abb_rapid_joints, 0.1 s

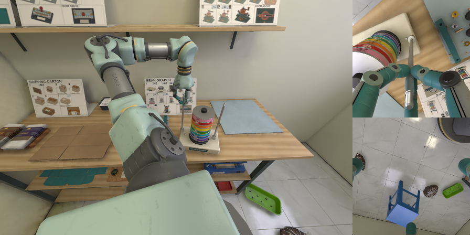R joints -46 85 76 115 -155 165 62, 281 -517 321, 1 0 -100, 42 91 0, 140, tips 0 -79 146, 67 39 146, -68 39 147. L joints 47 118 -45 113 -104 105 131, 224 565 307, 0 0 -100, -95 31 0, 4, tips 0 8 146, 9 -5 146, -10 -6 146. Torso joints 403. Base. Head 74 41. Camera 46 82 646, 21 72 -66, 96 -28 0
T_ROB_R: MoveAbsJ [-46.2,85.1,76.3,114.6,-155.2,164.7,62.4], vmax, fine, tool0;
T_ROB_R: g_MoveTo 139.8;
T_ROB_R: Set_thumb [0.0,-78.5,146.3];
T_ROB_R: Set_index [67.0,38.6,146.3];
T_ROB_R: Set_middle [-67.5,38.7,146.5];
T_ROB_L: MoveAbsJ [46.6,118.2,-45.0,113.5,-103.8,105.3,131.5], vmax, fine, tool0;
T_ROB_L: g_MoveTo 3.7;
T_ROB_L: Set_thumb [0.0,8.1,146.2];
T_ROB_L: Set_index [8.6,-5.2,146.3];
T_ROB_L: Set_middle [-9.9,-5.7,146.2];
Set_torso [402.7];
Set_base [0.0,0.0,0.0];
Set_head [73.6,40.9];

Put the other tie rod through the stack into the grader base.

T_ROB_R: g_MoveTo 139.6;
T_ROB_R: Set_thumb [0.0,-78.6,146.9];
T_ROB_R: Set_index [67.1,38.7,146.2];
T_ROB_R: Set_middle [-67.6,38.7,146.9];
T_ROB_L: MoveAbsJ [46.9,117.9,-46.0,113.9,-104.0,104.5,132.6], vmax, fine, tool0;
T_ROB_L: g_MoveTo 2.4;
T_ROB_L: Set_thumb [0.0,-6.6,137.5];
T_ROB_L: Set_index [-10.3,4.9,133.3];
T_ROB_L: Set_middle [8.8,5.2,133.5];
Set_head [73.5,40.9];
